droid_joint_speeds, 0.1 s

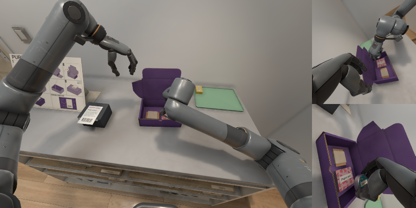R joints 43 37 -50 121 20 -92 30, 555 -59 958, 20 -34 -92, 85 52 0, 45, tips 18 15 124, 26 75 125, 6 76 125, -15 69 121. L joints 56 56 -19 105 95 -92 -14, 565 159 1131, 0 0 -100, -37 93 0, 40, tips 17 -18 124, 26 -74 125, 6 -75 125, -15 -75 121. Torso joints 629. Base. Camera 131 4 1386, 70 4 -71, 5 -100 0

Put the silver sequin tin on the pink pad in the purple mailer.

[0.03, -0.06, -0.03, -0.05, -0.02, 0.00, 0.03, 0.69, 0.000, 0.000, 0.000, 0.000, 0.000, 0.000, 0.000, 0.000, 0.000, 0.000, 0.000, 0.000, 0.02, -0.01, -0.02, 0.01, -0.01, 0.00, 0.03, 0.59, 0.000, 0.000, 0.000, 0.000, 0.000, 0.000, 0.000, 0.000, 0.000, 0.000, 0.000, 0.000, 0.000, 0.000, 0.000, 0.00]
